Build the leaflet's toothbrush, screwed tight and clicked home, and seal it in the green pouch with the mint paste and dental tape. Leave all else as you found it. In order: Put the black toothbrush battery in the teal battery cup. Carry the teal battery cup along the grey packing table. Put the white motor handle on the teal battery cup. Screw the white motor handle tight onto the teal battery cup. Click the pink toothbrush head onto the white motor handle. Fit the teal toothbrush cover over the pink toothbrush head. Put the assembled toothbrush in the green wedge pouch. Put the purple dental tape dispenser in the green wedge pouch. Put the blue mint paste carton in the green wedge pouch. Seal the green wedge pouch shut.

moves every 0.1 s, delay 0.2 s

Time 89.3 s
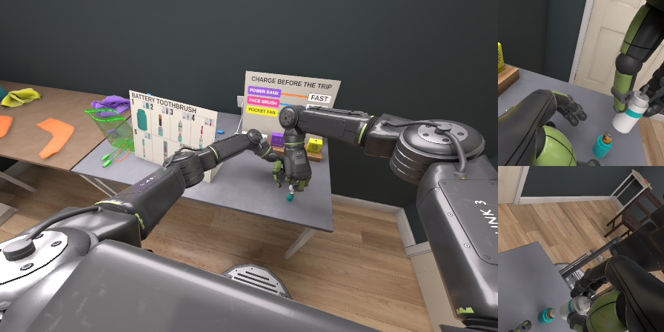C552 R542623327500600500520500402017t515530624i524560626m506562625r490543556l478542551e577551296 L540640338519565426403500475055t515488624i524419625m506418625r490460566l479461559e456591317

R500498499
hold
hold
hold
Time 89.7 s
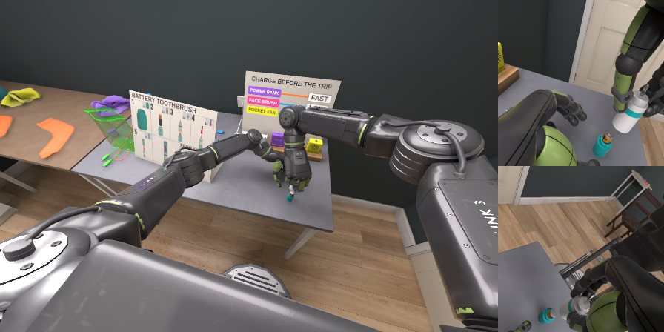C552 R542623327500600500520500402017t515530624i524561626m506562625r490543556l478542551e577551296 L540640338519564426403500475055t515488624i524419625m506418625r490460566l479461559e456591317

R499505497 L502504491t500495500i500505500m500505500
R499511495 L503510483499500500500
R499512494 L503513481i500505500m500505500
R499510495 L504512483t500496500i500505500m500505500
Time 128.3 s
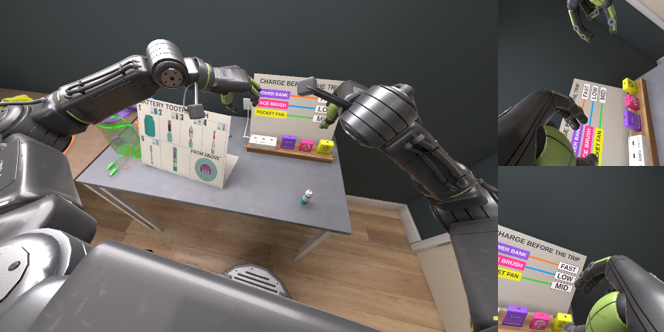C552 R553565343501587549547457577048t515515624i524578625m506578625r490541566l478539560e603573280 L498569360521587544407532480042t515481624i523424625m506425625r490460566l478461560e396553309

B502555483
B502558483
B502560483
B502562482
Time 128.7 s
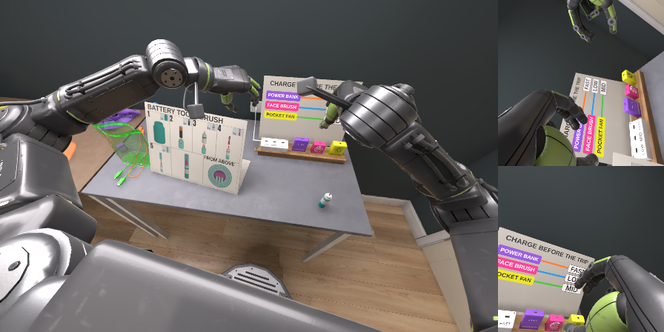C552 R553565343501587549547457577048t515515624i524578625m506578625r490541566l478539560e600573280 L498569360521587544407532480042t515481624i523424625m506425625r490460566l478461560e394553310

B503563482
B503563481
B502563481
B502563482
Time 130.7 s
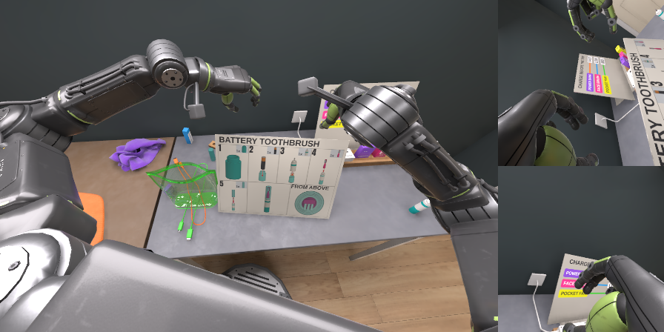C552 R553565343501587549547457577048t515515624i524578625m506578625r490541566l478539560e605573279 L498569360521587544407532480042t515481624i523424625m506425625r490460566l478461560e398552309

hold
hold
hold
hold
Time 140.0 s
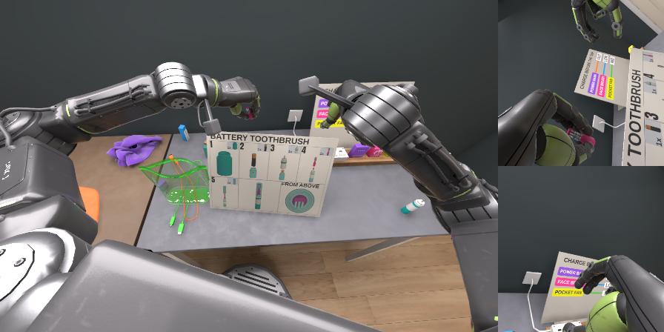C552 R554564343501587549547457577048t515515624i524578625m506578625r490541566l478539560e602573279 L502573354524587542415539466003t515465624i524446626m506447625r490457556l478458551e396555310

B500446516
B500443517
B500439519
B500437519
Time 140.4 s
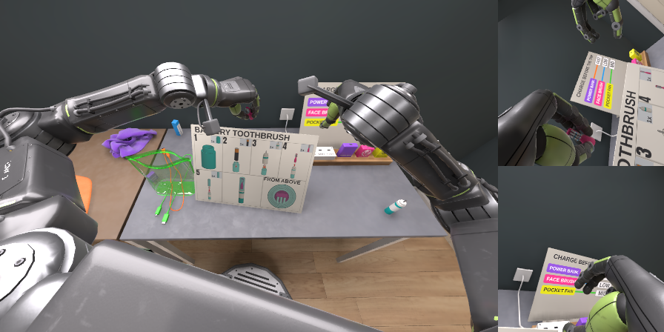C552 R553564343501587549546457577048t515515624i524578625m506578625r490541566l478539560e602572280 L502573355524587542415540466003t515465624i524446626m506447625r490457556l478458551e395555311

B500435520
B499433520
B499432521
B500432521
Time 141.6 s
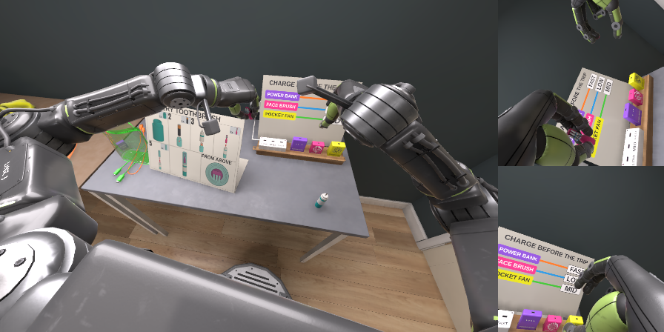C552 R553565343501587549547457577048t515515624i524578625m506578625r490541566l478539560e603572280 L502573355523588542415539466003t515465624i524446626m506447625r490457556l478458551e396555309

B500457514
B499462512
B499467510
B500473508
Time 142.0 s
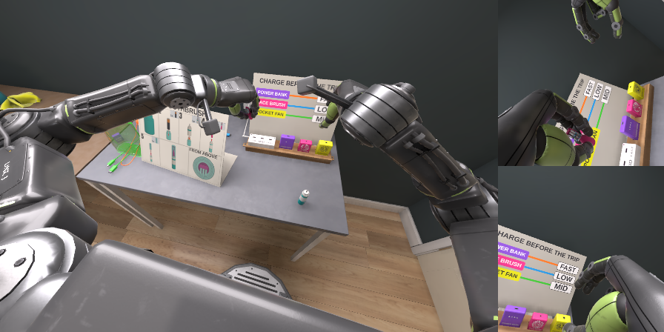C552 R553565343501587549547457577048t515515624i524578625m506578625r490541566l478539560e602572280 L502573355523588542415539466003t515465624i524446625m506447625r490457556l478458551e396555309

B500479506
B500486504
B500493502
hold
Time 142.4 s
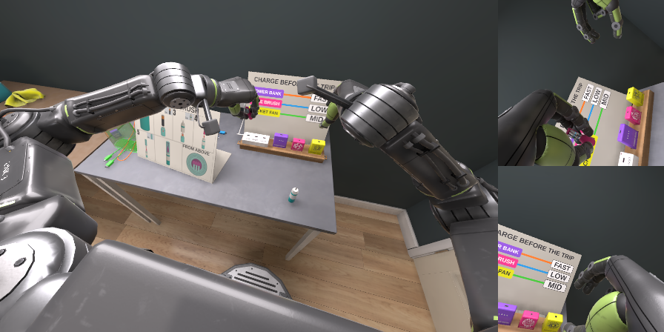C552 R553565343501587549547457577048t515515624i524578625m506578625r490541566l478539560e602572280 L502573355523588542415539466003t515465624i524446625m506447625r490457556l478458551e395555309

hold
hold
hold
hold
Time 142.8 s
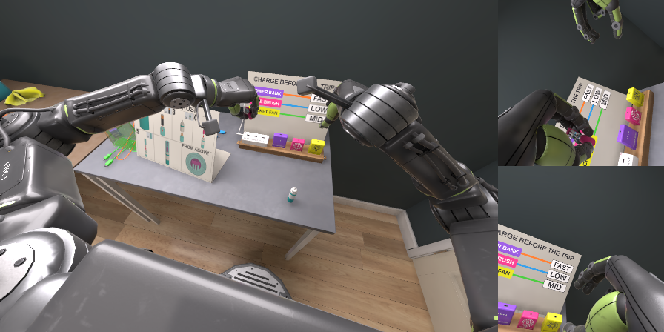C552 R553564343501587549546457577048t515515624i524578625m506578625r490541566l478539560e603572280 L502573355523588542415539466003t515465624i524446625m506447625r490457556l478458551e397555309

R504516496499493505500t500496500i500504500m500504500 L512508492498499501500
R505533494499485508500 L521518486496499501500
R507543492499480506500t500497500 L529525481496500499500
R507547491498478502500 L531527479498500497500
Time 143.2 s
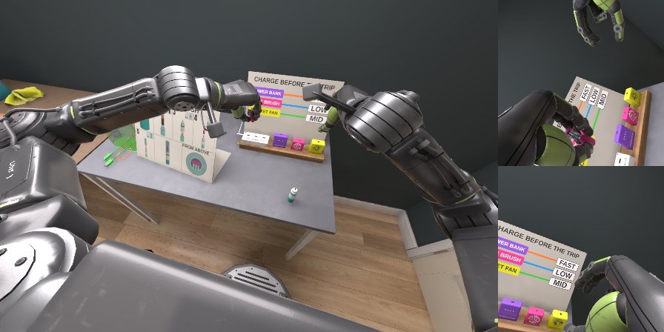C552 R553570342493588547543460581051t515514624i524580625m506580625r490541566l478539560e606575277 L505576353523589541415538464003t515465624i524446625m506447625r490457556l478458551e399556310

R505550491498478500500e526514449 L530529478499501495500
R503550492498478499500e523506454 L529530478500501494500
R503550493496477502500 L529530479499501494500
R504548494493477506500 L530529479497500496500
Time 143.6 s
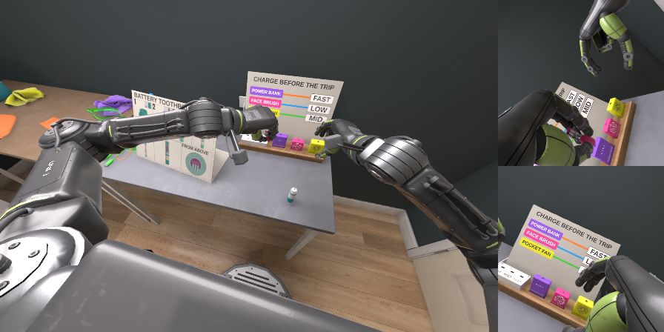C552 R554591339477589539515464592055t515512624i524582625m506582625r490541566l478539560e617586256 L517588344528589537417541464003t515465624i524446625m506447625r490457556l478458551e406565315

R505540495490480511500 L530527481493499502500
R506533497488483515500 L529525483489498508500
R506527499487484516500e497506500 L527523485486498511500t501487496e543499516
R505525500487485516500e486522506 L526521486485498513500t501486495i497511496
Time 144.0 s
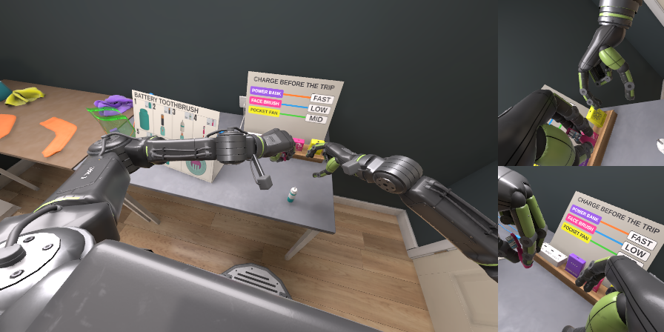C552 R555609336460589521491473596055t515512624i524582625m506582625r490541566l478539560e623584243 L530599336530590532418542461003t515465624i524446625m506447625r490457556l478458551e419577318

R503525499486484517500e481525513 L523519486485498515500t502483494i497512495m500507496
R502525499485483518500 L521517487485499515500t502481493i497513495m500508496
R500524499485483518500 L515512491488500511500
R499522499485483518500 L506504495
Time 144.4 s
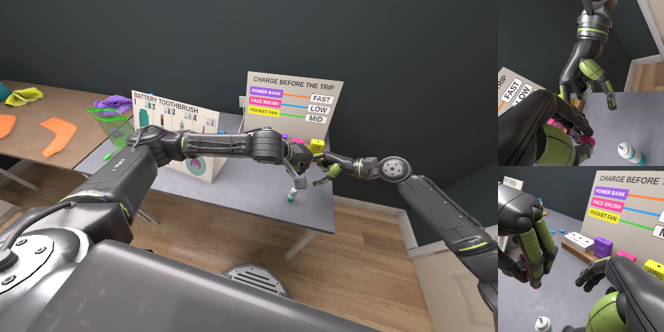C552 R557623334435575486470491595055t515512624i524582625m506582625r490541566l478539560e619590245 L541611328507599509413511451003t515465624i524447625m506447625r490457556l478458551e438576324

R495520497488487514500 Lt502484494i497511495m500507497
R489519493494493506500 Lt501487496i497509496m500505498
R489514492
R495506495
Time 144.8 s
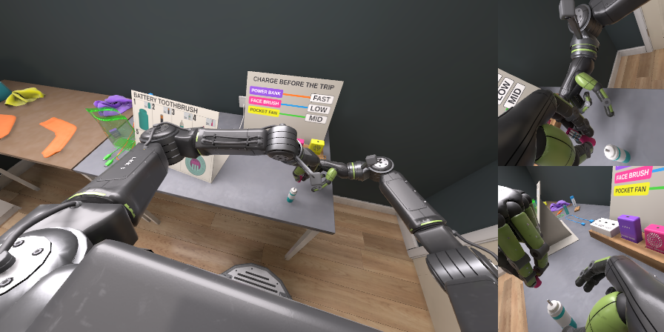C552 R555632332426552459451500587055t515512624i524582625m506582625r490541566l478539560e607597257 L544614326500600501413501451003t515465624i525447625m506447625r490457556l478458551e446575325

L500499499
hold
R499499500
hold
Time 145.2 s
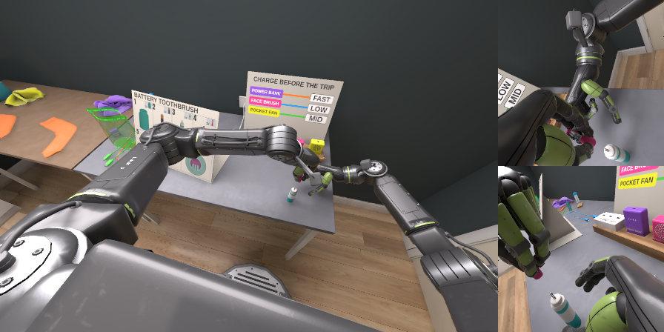C552 R554635331426553458450500587055t515512624i524582625m506582625r490541566l478539560e606599257 L544613326500600502413501451003t515465624i524447625m507447626r490457556l478458551e446575325

hold
R497499500 L497499499
hold
L498499500
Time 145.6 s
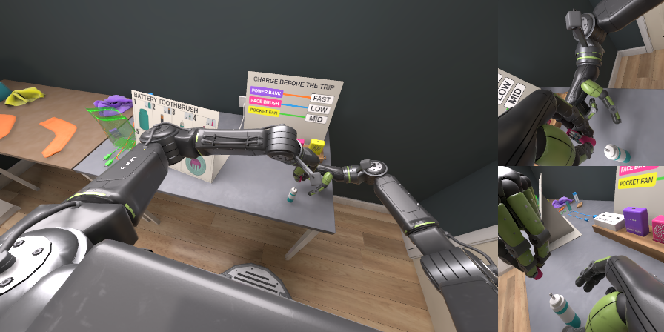C552 R553635331426553458451500587055t515512624i524582625m506582625r490541566l478539560e606599257 L544613326500600502413501451003t515465624i524447625m507447626r490457556l478458551e446575325

Lt502486495
hold
R498499498t500506500i500495500m500496500
R493504495 L500504499
R489509492i500495500m500496500 L500510499
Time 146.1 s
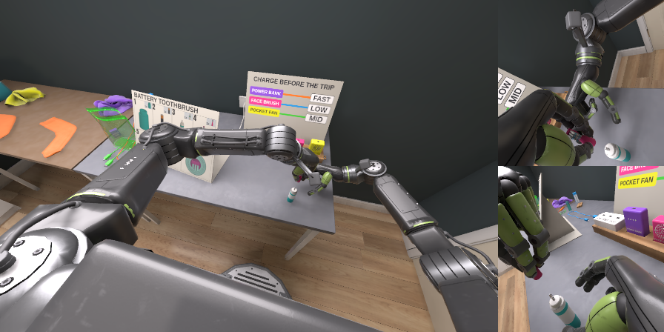C552 R553635331426553458451500587055t515512624i524582625m506582625r490541566l478539560e606599257 L544614327500600502413501451003t515465624i524447625m507447626r490457556l478458551e446575325

R486510492t500504500i500495500m500496500 L500512499
R486509492t500504500m500496500 L500510499
R487508492501501500500i500496500m500496500 L500506499
R488507493t500504500i500496500m500496500 L499501499
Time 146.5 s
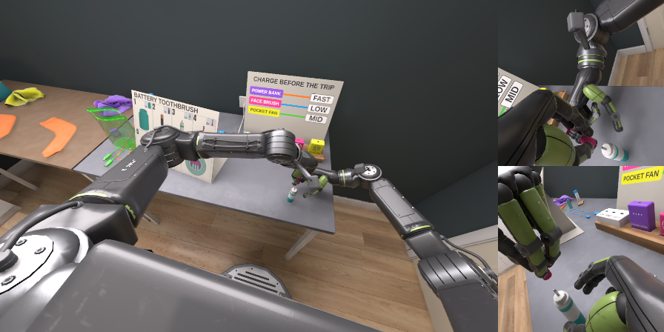C552 R550638329426553458451500587045t515517624i524577625m506578625r490541566l478539560e605601255 L544617327500600502413501451003t515465624i524447625m507447626r490457556l478458551e446577324

R493503496500500500500t500504500i500496500m500496500
Ri500496500m500496500
R499499499t500504500i500496500m500496500 Lt503486496
Rt500504500i500496500m500496500
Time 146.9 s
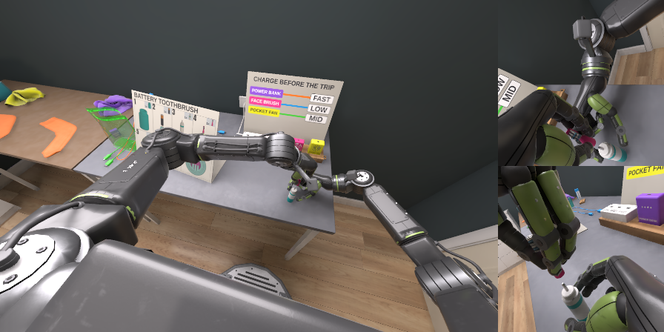C552 R545641326426553459451500587034t515522624i524571625m506572625r490541566l478539560e604604253 L544619326500600502413501451003t515465624i524447625m507447626r490457556l478458551e446578324

Rt500504500i500496500m500496500
Rt500504500i500496500m500496500
Rt500504500i500496500m500496500
Rt500504500i500498500m500496501
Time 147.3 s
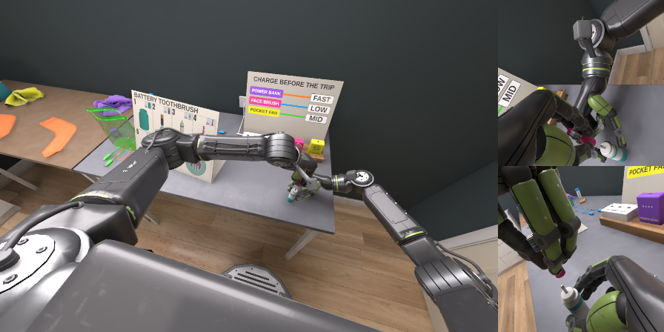C552 R545641326426553458451500587026t515526624i524567625m506568625r490541566l478539560e604604253 L544619326500600502413501451003t515465624i524447626m507447626r490457556l478458551e446578324

Rt500499500i500501500m500496501
Rt500505498i499497499m500499499
R500499499t501514496i499493498m500496497r500500498l501500498
Rt502522493i499490497m500493496r500500497
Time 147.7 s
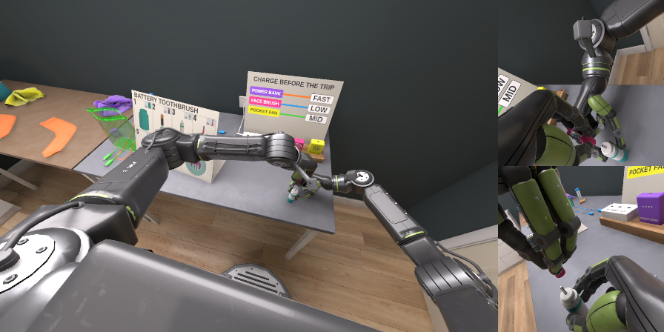C552 R545641326426553458451500587021t515528625i524565626m506564626r490541566l478539560e604604253 L544619326501600502413501451003t515465624i524446626m507447626r490457556l478458551e446578324

Rt502521493i499489497m500491496l501501497
Rr500500497
Rr500500497l501500498
Rt503519494l500500498
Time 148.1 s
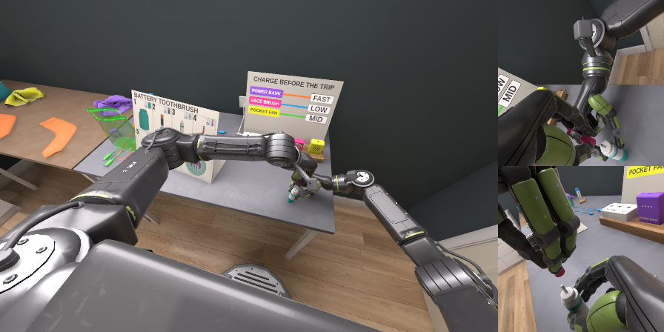C552 R545641326426553458451500587018t515531624i524564625m507564625r490541563l479539558e604604253 L544619326500600502413501451003t515465624i524446626m507447626r490457556l478458551e446578324

Ri498488496r500500497l500500498 L499501498500500501500
L500504496501500501500
Rr500501497l500501498 L500506495502500502500
L499506494
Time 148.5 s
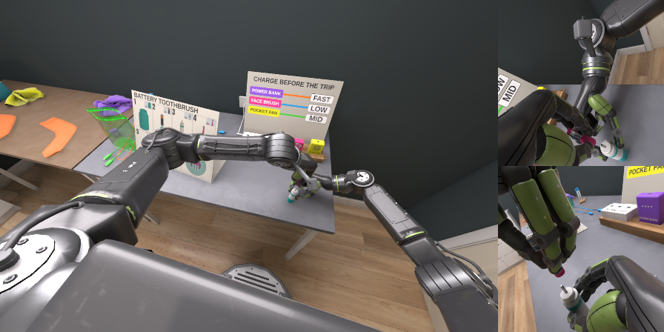C552 R545641326426553458451500587018t515531624i524564625m507564625r490541561l479540555e604604253 L544619326500600502413501451003t515465624i524446626m507447626r490457556l478458551e446578324

L499504496501500501500
Rr500501498l500501498
hold
L499499499
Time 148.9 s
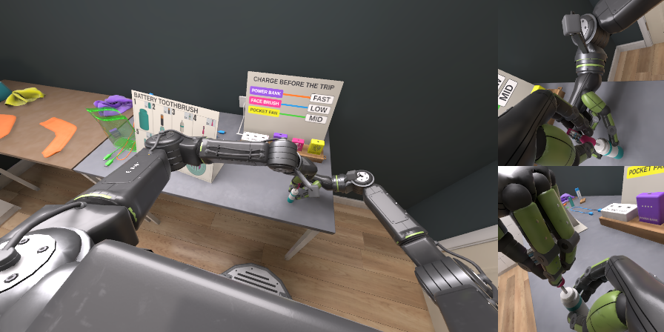C552 R545641326426553458451500587018t515530624i524564625m507563625r490541558l478541553e604604253 L544622325498600504413500451003t515465624i524446626m507447626r490457556l478458551e447579324

hold
L499500499
L499501499
L499503499
L499505499
L499506499
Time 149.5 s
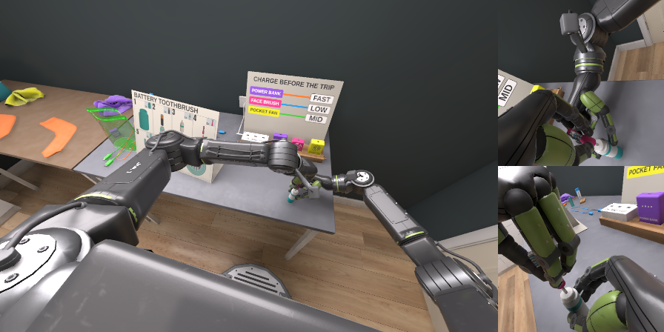C552 R545641326426553458451500587018t515530624i524564625m507563625r490542556l478542551e604604253 L544623325498600504413500451003t515465624i524446626m507447626r490457556l478458551e448580323

L499506499
L498507499t503485495m499506497
L498508499t503483494i497511495m499507496
L498509500t503481493i497512495m499508496
